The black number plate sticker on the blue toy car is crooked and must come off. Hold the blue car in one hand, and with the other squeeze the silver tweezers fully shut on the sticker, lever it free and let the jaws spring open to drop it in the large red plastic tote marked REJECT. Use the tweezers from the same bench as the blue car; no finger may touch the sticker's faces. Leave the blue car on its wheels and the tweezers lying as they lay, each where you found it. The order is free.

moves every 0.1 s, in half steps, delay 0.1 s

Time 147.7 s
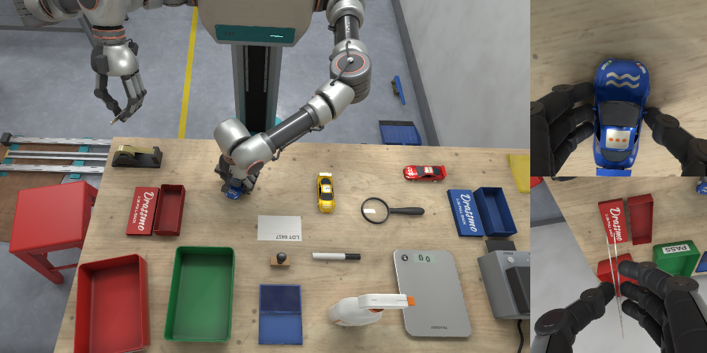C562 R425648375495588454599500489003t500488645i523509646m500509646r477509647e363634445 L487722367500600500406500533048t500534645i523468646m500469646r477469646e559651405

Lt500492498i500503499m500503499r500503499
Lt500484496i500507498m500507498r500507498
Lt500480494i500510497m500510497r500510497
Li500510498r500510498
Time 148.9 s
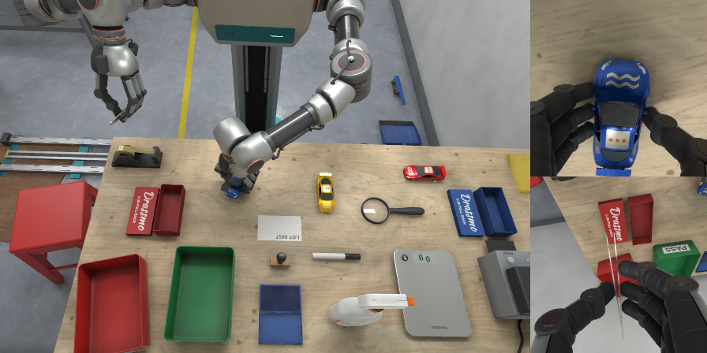C562 R425649374495588454599500489003t500488645i523509646m500509646r477509647e363634445 L487718367500600500406500533044t500532644i523470646m500470646r477470646e560649405

L507430504504474509500
L512452501507460516500
R505500497 L515470499506454520500
R526500495500502500500 L516476502507450522500
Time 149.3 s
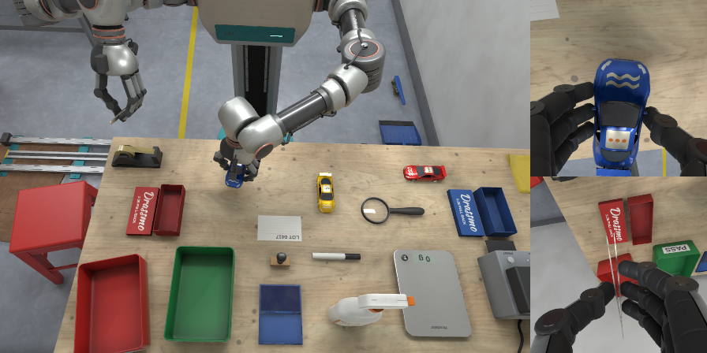C562 R425648375495588453599500489003t500488645i523509646m500509646r477509647e363634445 L488702368492600501401492515044t500532644i523470646m500470646r477470646e566642406

R549500492500504498500 L516478503509450523500
R559500491500504498500 L516478503512454527500
R559502491500504498500 L516480502515458532500
R559502491498506498500e538484469 L516482502517460533500e569520511
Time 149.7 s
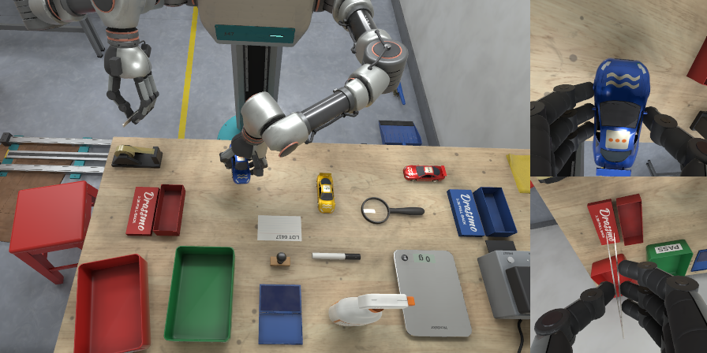C562 R433648373495589454599499487003t500488645i523509646m500509646r477509647e369632440 L491697368474596501406475477044t500532644i523470646m500470646r477470646e579643407

R557500490499506496500 L516482502519460533500
R557500492501504496500 L514480501519462533500
R559502493500504498500 L514484503523464536500
R559502491500504498500 L514484501527468537500
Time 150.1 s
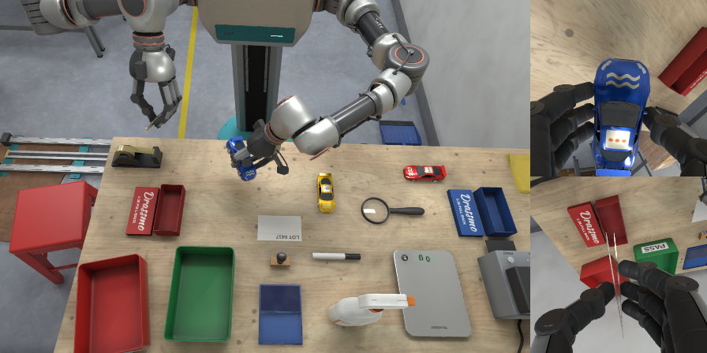C562 R446649371495589454598497483003t500488645i523509646m500509646r477509647e377629433 L493693369450587502426459446044t500532644i523470646m500470646r477470646e594649410

R559500491501504496500 L516486502529470537500
R557500492499506496500 L514486503528472539500
R557502492498506498500e546482479 L512484503528474539500
R559502493500504498500e546466488 L512484503530476539500
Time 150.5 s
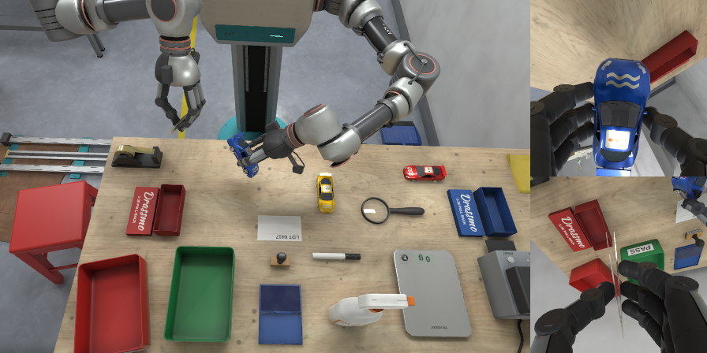C562 R460649369495589454598494479003t500488645i523509646m500509646r477509647e388627426 L496689369427568504455456422044t500532644i523470646m500470646r477470646e606660415

R559500491501504496500e545466490 L512486503532478540500
R557500490499504496500 L512488501534482540500
R557500490498504498500 L512488501536488541500
R557502492500506498500 L510490500536490541500
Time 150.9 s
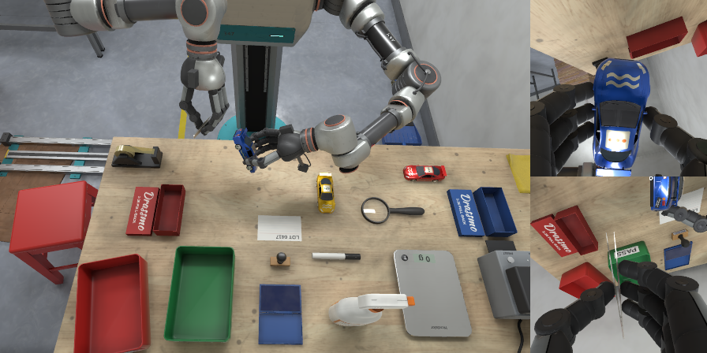C562 R473649367495589455597493476003t500488645i523509646m500509646r477509647e398621423 L498685370410542503481468407044t500532644i523470646m500470646r477470646e614673421

R557502492501506496500 L510490502536490543500
R557500492499504496500 L509488504536490543500
R557500492498504498500 L507488504532492540500
R549500492498504498500 L504494501519494525500
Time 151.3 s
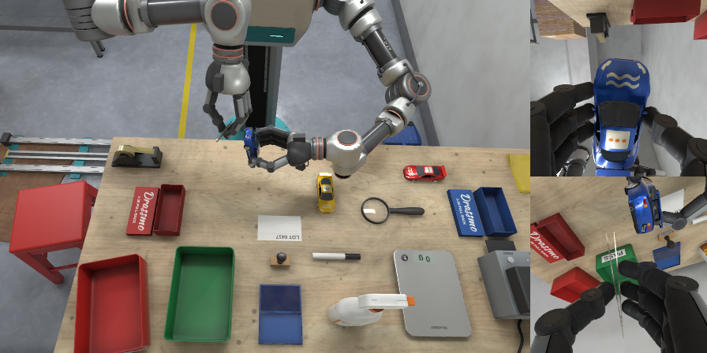C562 R486650365495589455595491472003t500488645i523509646m500509646r477509647e410621419 L500682370401511504495492400044t500532644i523470646m500470646r477470646e615689428

R538500494
R521500497500502498500
L498500502
hold
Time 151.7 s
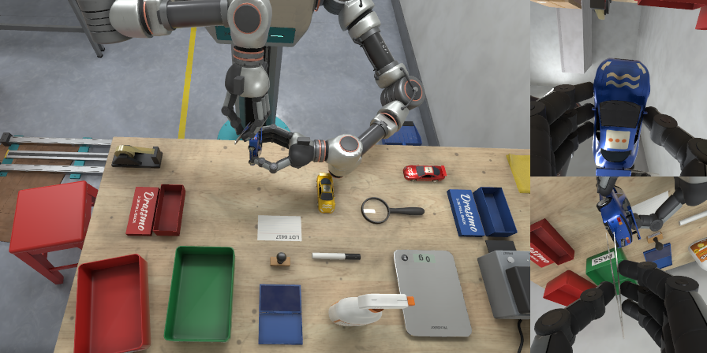C562 R494650364495589455595490469003t500488645i523509646m500509646r477509647e419620417 L501681370400500501499500400044t500532644i523470646m500470646r477470646e615695430

hold
R502500502487500505500e497490505
R503498503475500509500
R503498505471500510500
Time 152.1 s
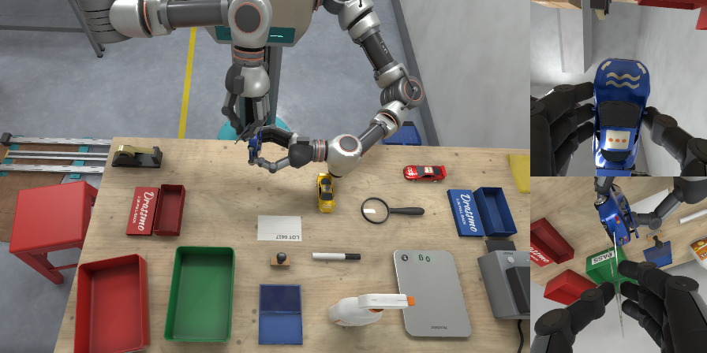C562 R494650364494587452595490469003t500488645i523509646m500509646r477509647e418619417 L501681370400500501499500400044t500532644i523470646m500470646r477470646e615695430

R501498504469500510500
R501500504471500510500
R503502505471500510500 L500500500
R505502505471500510500
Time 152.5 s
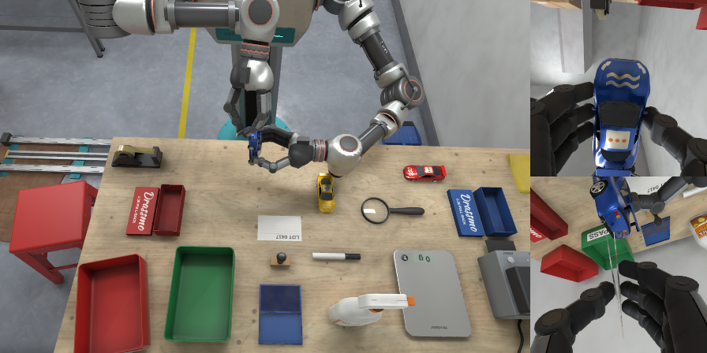C562 R495649364488574434595490472003t500488645i523509646m500509646r477509647e418618418 L501681370400500501499500400044t500532644i523470646m500470646r477470646e615695430

R505502505471500510500
R503504505471500510500
R503504505474500508500
R501502504484500507500
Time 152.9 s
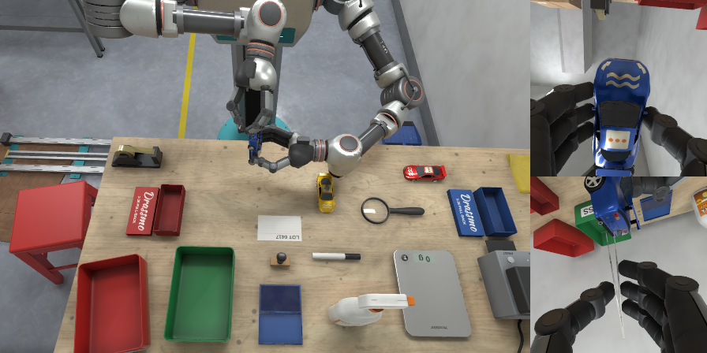C562 R495649365483556419596491474003t500488645i523509646m500509646r477509647e420617418 L501681370400500501499500400044t500532644i523470646m500470646r477470646e615695430

hold
R500500500
hold
R500500498
R502500492
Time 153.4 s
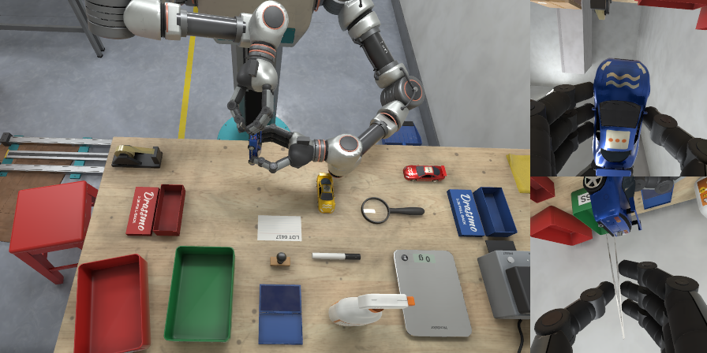C562 R496649365481550415596492474003t500488645i523509646m500509646r477509647e421617418 L501681370400500501499500400044t500532644i523470646m500470646r477470646e615695430

R505498487
R506496483
R506498483e508494502
R504502491
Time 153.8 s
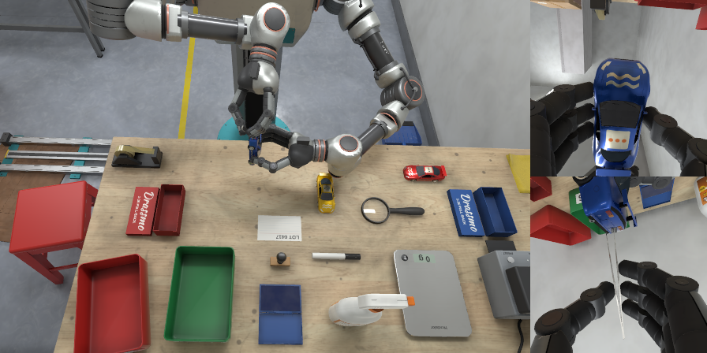C562 R496649363481550415596492474003t500488645i523509646m500509646r477509647e422618418 L501681370400500501499500400044t500532644i523470646m500470646r477470646e615695430

R502504498
R500506500
R498506500
hold
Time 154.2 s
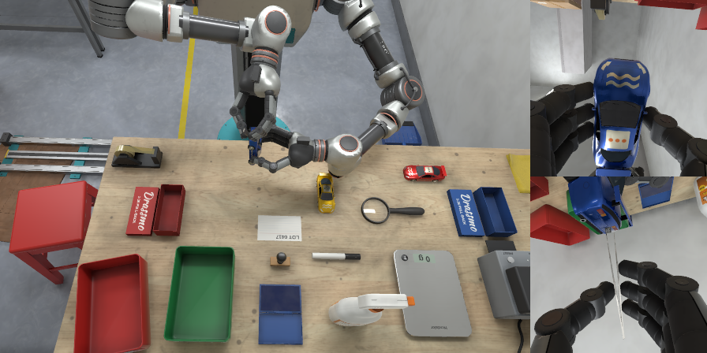C562 R497650361481550415596492474003t500488645i523509646m500509646r477509647e422617418 L501681370400500501499500400044t500532644i523470646m500470646r477470646e615695430

R498502502
hold
R499500504498500502500
R501500506491500504500
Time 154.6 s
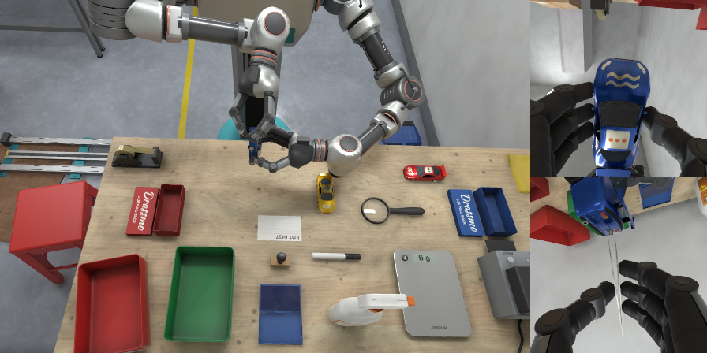C562 R497650361481550415596492474003t500488645i523509646m500509646r477509647e422618418 L501681370400500501499500400044t500532644i523470646m500470646r477470646e615695430

R504500511485500505500
R506500511482500506500
R504500509482500506500
R503500507489500504500
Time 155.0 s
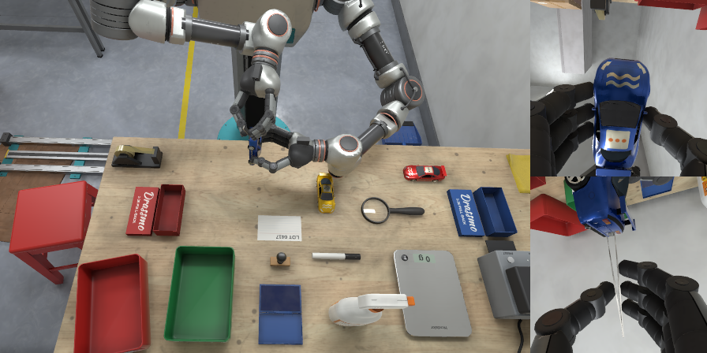C562 R497650363480540411597493475003t500488645i523509646m500509646r477509647e424617418 L501681370400500501499500400044t500532644i523470646m500470646r477470646e615695430

hold
hold
hold
Rt500506498i500498500m500497499r500497499
Rt500512494i500495498m500494497r500494497
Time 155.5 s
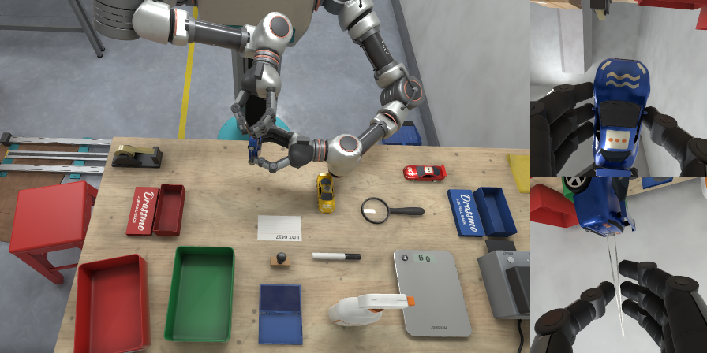C562 R497650364479536409597494475003t500488645i523509646m500509646r477509647e425617418 L501681370400500501499500400044t500532644i523470646m500470646r477470646e615695430

Rt500518491i500491497m500490496r500490496
Ri500491496
Rm500490496r500491496
hold
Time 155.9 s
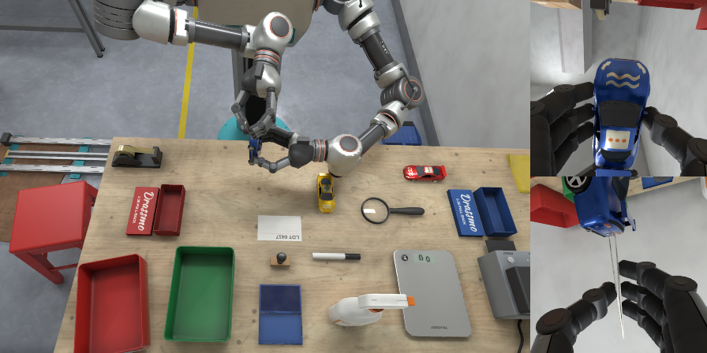C562 R497650364479536409597494475000t500490644i523508646m500508646r477507646e425617418 L501681370400500501499500400044t500532644i523470646m500470646r477470646e615695430

R500498500
R500496500
R500494500
R498494498
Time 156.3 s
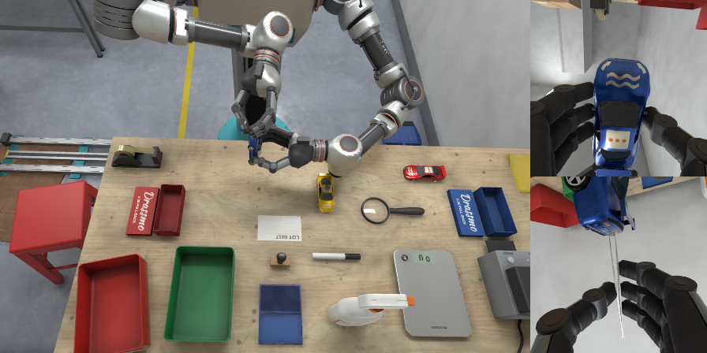C562 R497649364479536409597494475000t500490644i523508646m500507646r477507646e425617418 L501681370400500501499500400044t500532644i523470646m500470646r477470646e615695430

R499496496
R497500493
R497502493
R499504496
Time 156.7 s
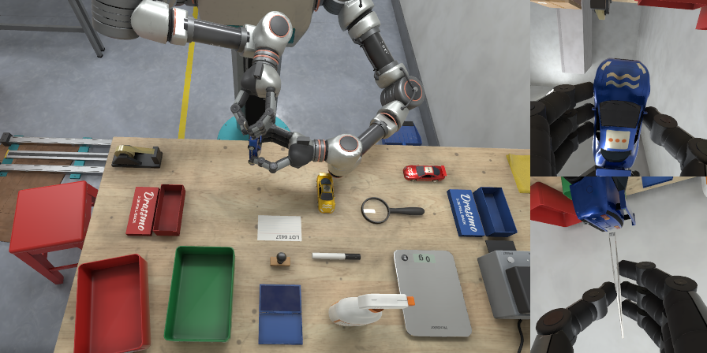C562 R497649363479536409597494475000t500490644i523508646m500507646r477507646e424617418 L501681370400500501499500400044t500532644i523470646m500470646r477470646e615695430

R500504498
R500504500
hold
hold
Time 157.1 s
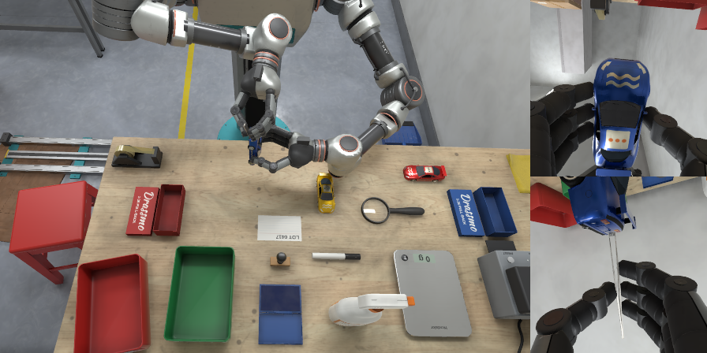C562 R497650363479536409597494475000t500490644i523508646m500507646r477507646e424617417 L501681370400500501499500400044t500532644i523470646m500470646r477470646e615695430

R500500500
hold
Rt500512494i500493497m500493497r500494497
Rt500504498i500498499m500498499r500498499
Rt500499500i500501500m500501500r500501500
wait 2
Rm500499500
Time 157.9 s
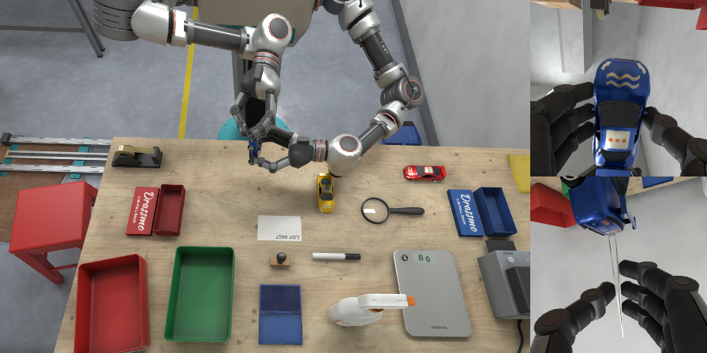C562 R497650362479536409597494475003t500488644i523509647m500509646r477509646e424617417 L501681370400500501499500400044t500532644i523470646m500470646r477470646e615695430

Ri500499500r500499500
Rm500499500r500499500
Rm500500499r500499500
Rt500501500r500500499
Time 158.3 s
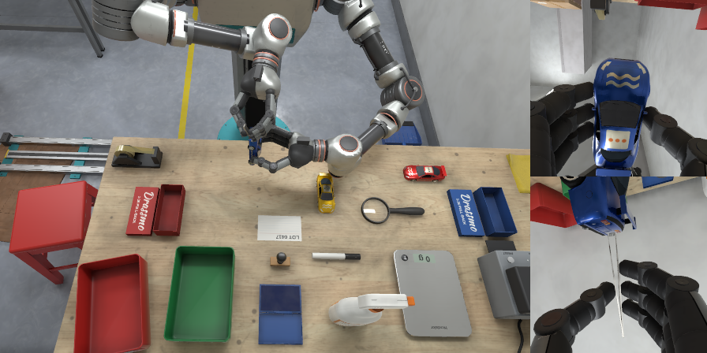C562 R497650362479536409597494475003t500488644i523509647m500509647r477509647e424617417 L501681370400500501499500400044t500532644i523470646m500470646r477470646e615695430

hold
Rm500500501
hold
Rr500500501
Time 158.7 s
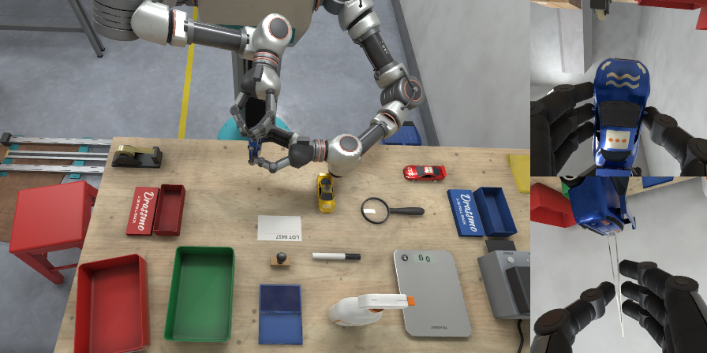C562 R497650363479536409597494475004t500488645i523509647m500510646r477509646e424617417 L501681370400500501499500400044t500532644i523470646m500470646r477470646e615695430

Rm500499500
hold
Rr500499500
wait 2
R500498500
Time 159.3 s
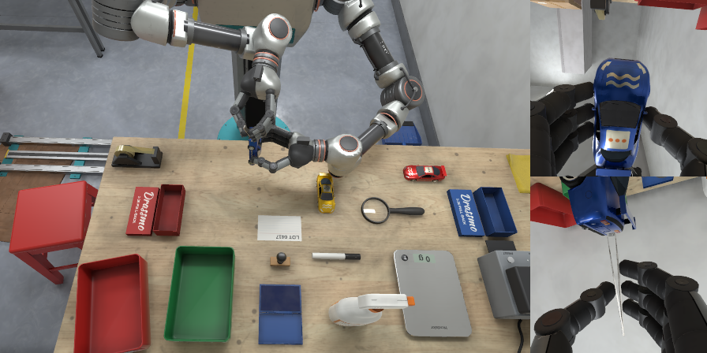C562 R497650362479536409597494475004t500488645i523509647m500510647r477509647e424617417 L501681370400500501499500400044t500532644i523470646m500470646r477470646e615695430

R500494500
R500492500
R498492500500498498500
R490494498500496482500
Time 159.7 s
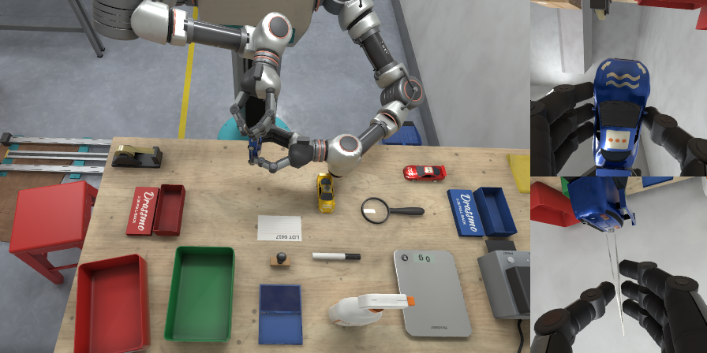C562 R497649362479536409597494475004t500488645i523509647m500510647r477509647e424617418 L501681370400500501499500400044t500532644i523470646m500470646r477470646e615695430

R480498496502494466500
R477502495503492460500e430530501
R477506493501490457500e427534504
R479506493501490457500
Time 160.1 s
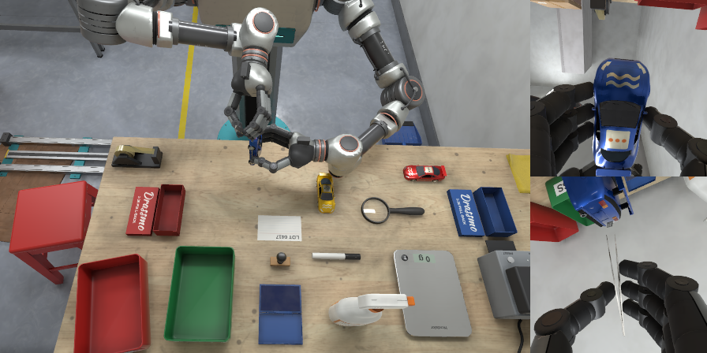C562 R494648362491540409594473479004t500488645i523509647m500510647r477509647e414621418 L501681370400500501499500400044t500532644i523470646m500470646r477470646e615695430

R481508494503490458500
R481510494503492458500
R481510492501492457500
R483512492501490457500
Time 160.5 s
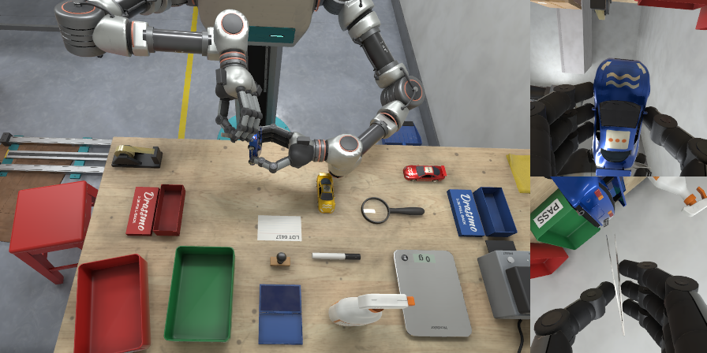C562 R490650360511541410582444484004t500488645i523509647m500510647r477509647e399632419 L501681370400500501499500400044t500532644i523470646m500470646r477470646e615695430

R485514493501490457500e443558518
R485514493501490457500
R487516493501490457500
R490518492501492457500
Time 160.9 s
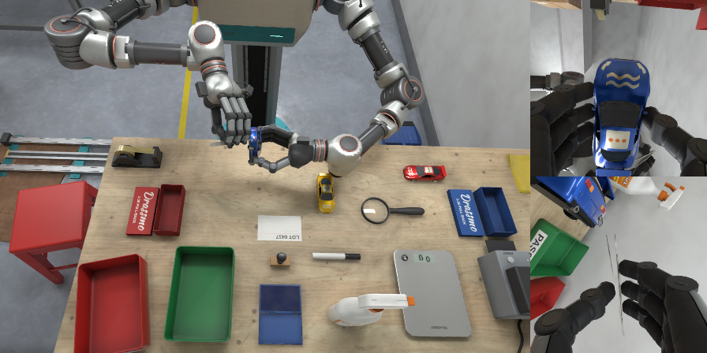C562 R487653359530536412560421489004t500488645i523509647m500510647r477509647e386645423 L501681370400500501499500400044t500532644i523470646m500470646r477470646e615695430

R492520492504492456500
R493522492506490456500
R495522495505488458500e469566528
R497524495507488459500
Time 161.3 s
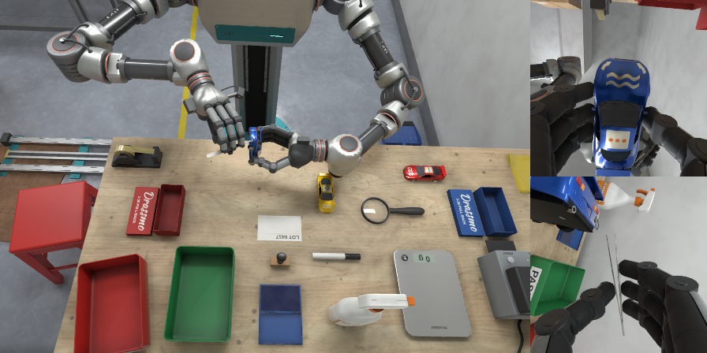C562 R485657357546526415531406488004t500488645i523509647m500509647r477509647e378661428 L501681370400500501499500400044t500532644i523470646m500470646r477470646e615695430

R499526496508490463500
R501516496505494477500
hold
Rt500501500
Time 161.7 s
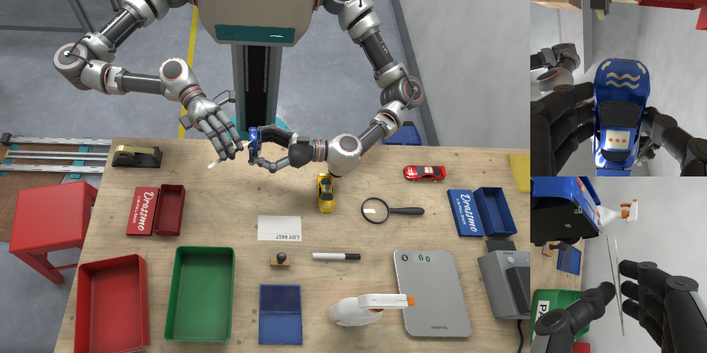C562 R485661356558517420507401485004t500488645i523509647m500509647r477509647e375673432 L501681370400500501499500400044t500532644i523470646m500470646r477470646e615695430

hold
hold
R500506500
R500510500
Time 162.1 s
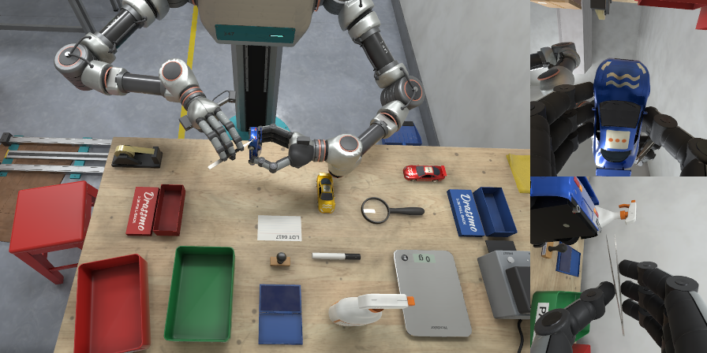C562 R485661356558516420507401485004t500488645i523509647m500509647r477509647e375674432 L501681370400500501499500400044t500532644i523470646m500470646r477470646e615695430

R500508500
R502506502
R501502504t500501499
R501500506
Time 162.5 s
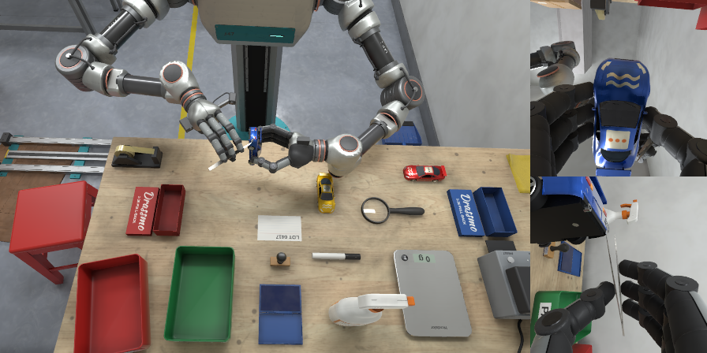C562 R485663356558516420507401485004t500488645i523509647m500509647r477509647e375675432 L501681370400500501499500400044t500532644i523470646m500470646r477470646e615695430

R503500507
R503500507
hold
hold
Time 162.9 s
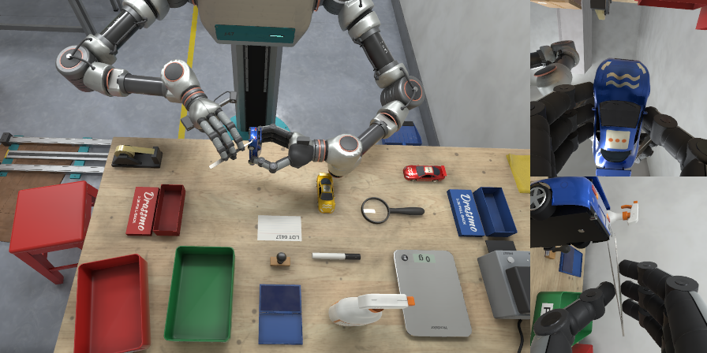C562 R486663358558516420507401485004t500488645i523509647m500509647r477509647e375675433 L501681370400500501499500400044t500532644i523470646m500470646r477470646e615695430

hold
Rt500504499i500498499m500498499r500498499
Rt500509497i500496498m500496498r500495498
Rt500513494i500493497m500493497r500493497
hold
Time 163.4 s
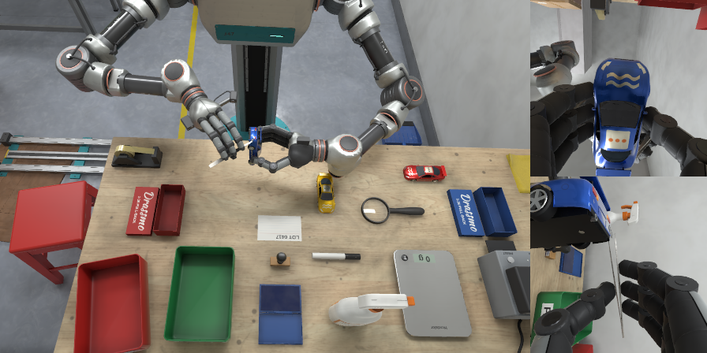C562 R486663358558516420507401485002t500489644i523509646m500509646r477508646e375675433 L501681370400500501499500400044t500532644i523470646m500470646r477470646e615695430

Rt500511495i500493498m500494498r500494498
Rm500494498r500494498
hold
R500496500
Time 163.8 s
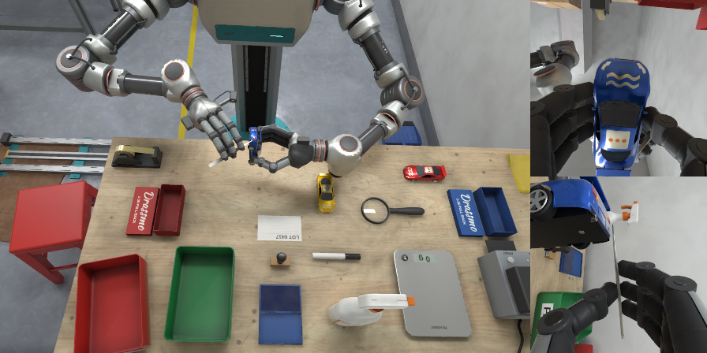C562 R486663358558516420507401485000t500492643i523507646m500507646r477507646e375675433 L501681370400500501499500400044t500532644i523470646m500470646r477470646e615695430

R500492500
R498486500
R489482495
R454480486
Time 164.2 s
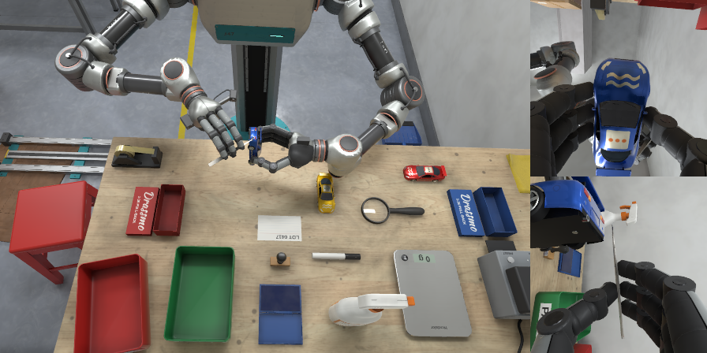C562 R486661358558516420507401485000t500491644i523507646m500507646r477507646e375674432 L501681370400500501499500400044t500532644i523470646m500470646r477470646e615695430

R422482474499500504500e446462541 L498500500498502498500
R418496461498500518500 L494504501485504482500
R432510448497498530500 L490508500471508467500
R444518440496498536500 L493512496464510459500m500511498r500512497
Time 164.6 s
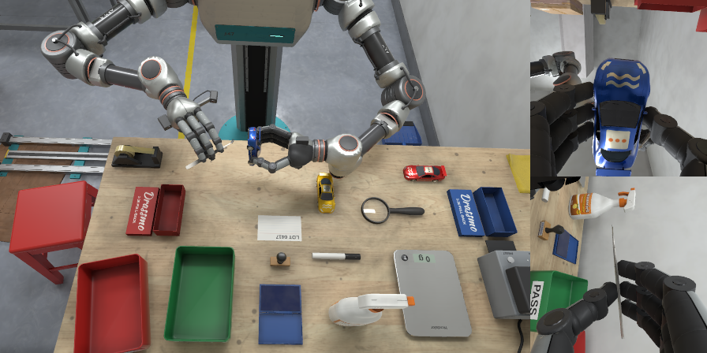C562 R472658352557519420513402486000t500491644i523507646m500507646r477507646e367666439 L500681370400506503497495400044t500532644i523470646m500470646r477470646e615692429

R446520439496500538500 L493512496464510459500
R446520439496500538500 L490510498464510459500
R444520438496500536500 L488510499464512457500
R444520438496500536500 L488512499466516458500
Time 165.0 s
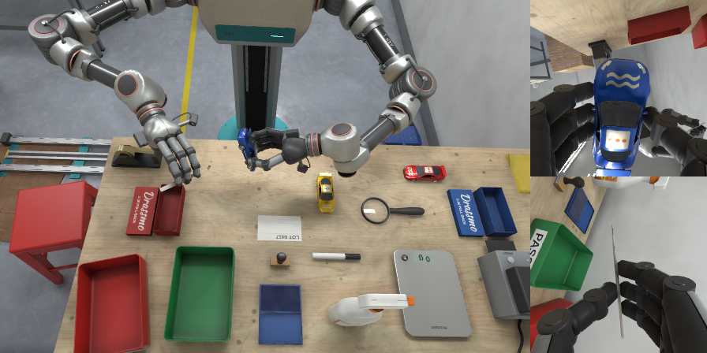C562 R460663338551531420540409489000t500491644i523507646m500507646r477507646e365655439 L499685370407536504484471406044t500532644i523470646m500470646r477470646e614677422

R446522439496500538500e515450489 L488512497468518460500e470428471
R446522437496500538500 L490512498469524462500e463432471
R446522439498500536500 L488512497469528462500
R446522439498500536500 L486514499472528461500
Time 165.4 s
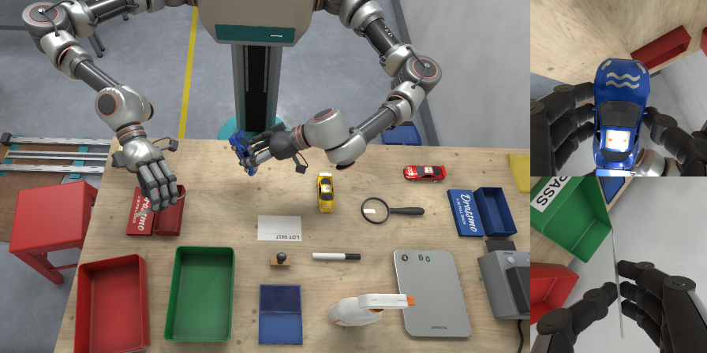C562 R447668324541541419564423493000t500491644i523507646m500507646r477507646e368645437 L496688369423564504460456419044t500532644i523470646m500470646r477470646e608662416

R446522439496500538500 L486514499472528461500
R446522439496500538500 L486516499473530463500
R446522439496500538500 L486516499475534464500
R448522437496500538500 L486516497479538467500
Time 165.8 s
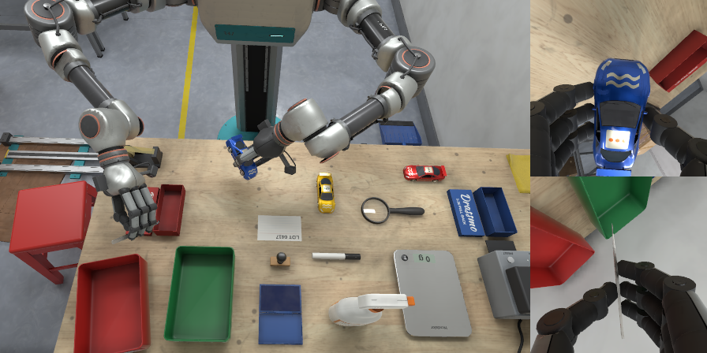C562 R435673310529549418583444496000t500491644i523507646m500507646r477507646e375639432 L494692369445584503431457442044t500532644i523470646m500470646r477470646e596650411

R448522437496500536500 L486516497483540467500
R448524439496500536500 L486518499483540467500
R448526439496500538500 L484518498483540467500
R451530442496500538500i500493497m500495498e551528464 L484520498486544470500
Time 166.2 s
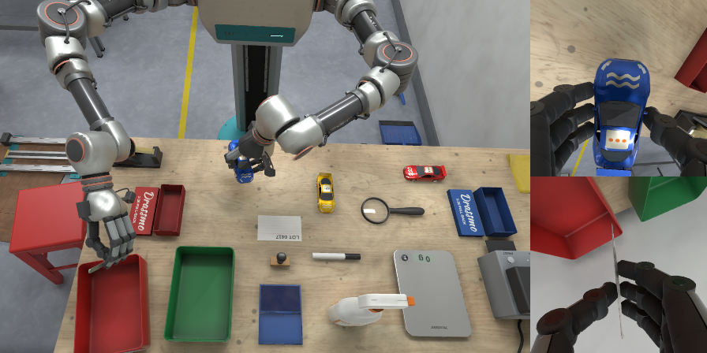C562 R422678296515552416595469498000t500491644i523507646m500507646r477507646e384637425 L491697368469595502408471472044t500532644i523470646m500470646r477470646e582644407

R458536448495500534500e544548467 L484520498491548475500
R471562463497500522500e530566476 L484522497493548478500
R484584480e518568485 L486526499492548480500
R493582492500502502500e510556494 L488538499494542482500
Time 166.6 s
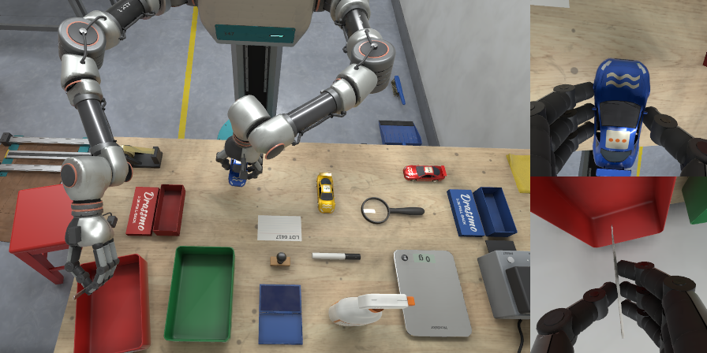C562 R413687286504552415600492499000t500491644i523506646m500507646r477507646e394646419 L489701368489599502401489509044t500532644i523470646m500470646r477470646e568642406

R498562500 L490550500497532487500
R504534501 L494558501498518491500
L498560500498506498500
R502500500 L500550500
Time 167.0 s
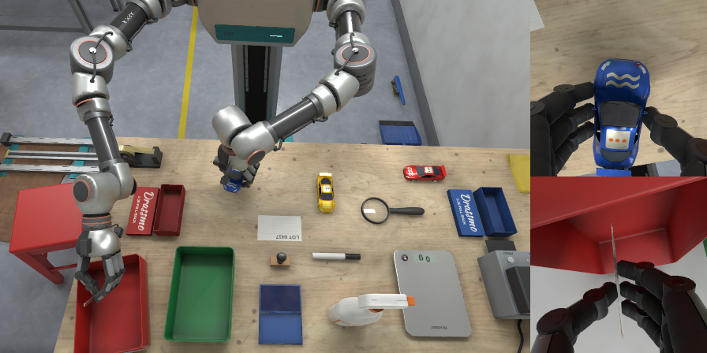C562 R412700285502552415600493499000t500491644i523506646m500507646r477507646e395655417 L486712367500600500406500533044t500532644i523470646m500470646r477470646e560646406

L502536500
L500524502
L500518502
L500510500
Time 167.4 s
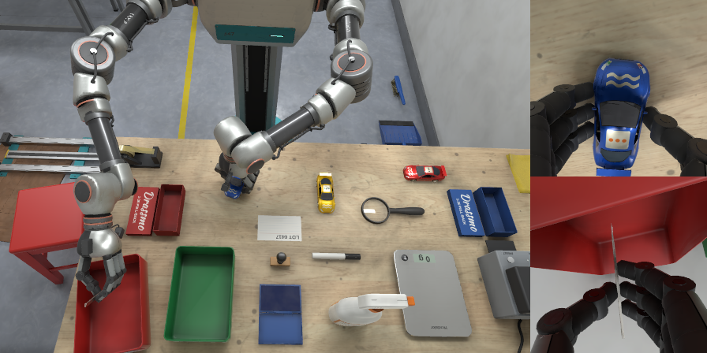C562 R412700285502552415600493499000t500491644i523506646m500507646r477507646e395655417 L487721367500600500406500534044t500532644i523470646m500470646r477470646e560650405

hold
hold
hold
Rt500508496i500495497m500496498r500495498 Lt500486497i500507499m500508498r500509498
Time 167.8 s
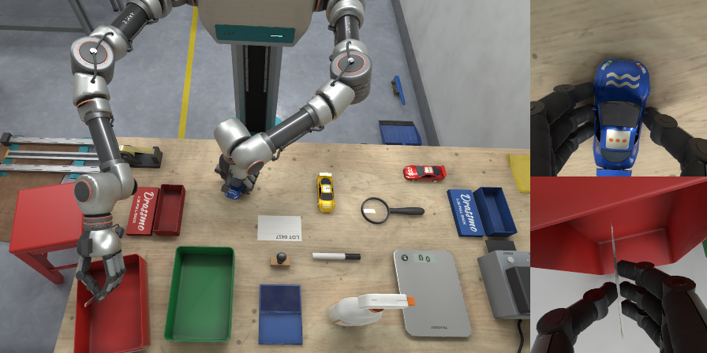C562 R412700285502552415600493499000t500491644i523506646m500507646r477507646e395655417 L487722368500600500406500534044t500532644i523470646m500470646r477470646e559651405

Rt500503499i500498499m500499499r500498499 Lt500495500i500503500m500503500r500503500
Rt500499500i500501500m500501500r500501500 Lt500501500i500499500m500499500r500499500
L500502500t500501500i500499500
Lt500501500i500498500m500498500r500498500
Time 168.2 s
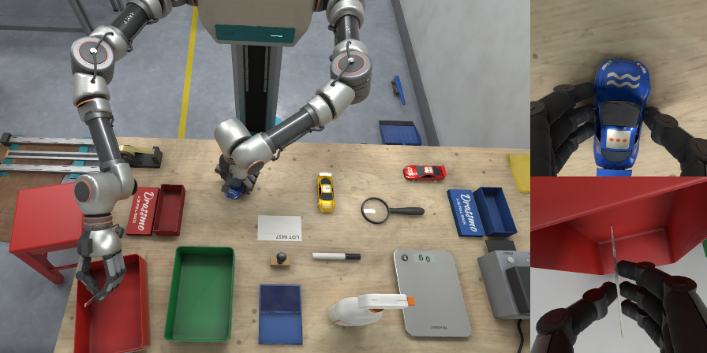C562 R412700285502552415600493499000t500490644i523507646m500508646r477508646e395655417 L487722367500600500406500533046t500533645i523469646m500470646r477469646e560651405

Lt500502500i500497500m500497500r500498500
Lt500504500i500495500m500495500r500495500
Rt500502499r500498499 Lt500505500i500496500
Rt500503499i500498500m500498500 Lt500504500
